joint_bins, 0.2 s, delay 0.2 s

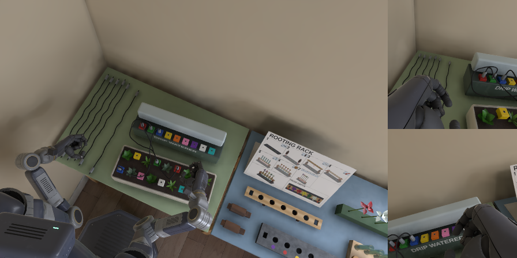R joints -8 27 44 119 34 -104 19, 477 -221 302, 27 73 -63, 94 -35 0, 13, tips 17 27 106, 17 67 108, 7 44 74, -10 41 66, -22 39 60. L joints -56 14 96 132 35 -104 13, 390 204 238, 20 -69 -70, -93 -36 9, 12, tips 17 -28 106, 17 -66 108, 6 -43 74, -10 -40 66, -21 -39 60. Torso joints 627. Base. Camera 200 -272 1477, 36 7 -93, 40 -91 8

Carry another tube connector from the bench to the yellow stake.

128 128 128 128 128 128 128 35 128 128 128 128 128 128 128 128 128 128 128 128 128 128 128 108 167 170 137 114 151 100 33 128 128 128 128 128 128 128 128 128 128 128 128 128 128 128 128 128 128 128
